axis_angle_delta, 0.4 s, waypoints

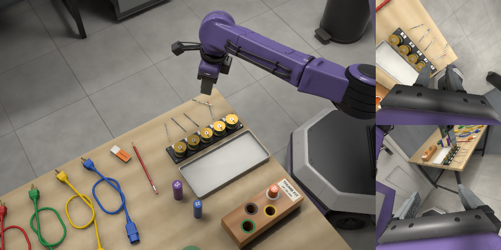R 415 -82 209, 7 87 -50, 95 -20 -23, 94. L 593 254 142, 9 -8 -99, -16 -98 6, 37. Camera 533 997 1061, 9 -55 -83, -99 -12 -3

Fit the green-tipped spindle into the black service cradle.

right position: 0.0 0.0 0.0; rotation: 0.93 -0.14 0.33 0.1
left position: 3.9 -4.4 -9.0; rotation: 0.36 0.89 -0.27 22.1; gripper: 3.7
